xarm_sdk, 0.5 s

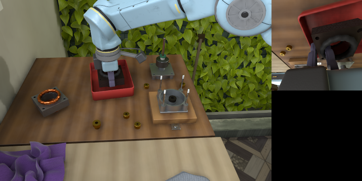R 655 -334 52, -3 1 -100, 13 -99 -1, 16. Camera 618 214 463, -5 -77 -63, -100 6 1
arm.set_servo_cartesian([655.1, -333.7, 52.5, -179.4, 1.9, 7.7])
arm.set_gripper_position(192)

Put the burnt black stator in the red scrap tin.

arm.set_servo_cartesian([654.5, -334.4, 31.8, -180.1, 2.0, 7.6])
arm.set_gripper_position(0)
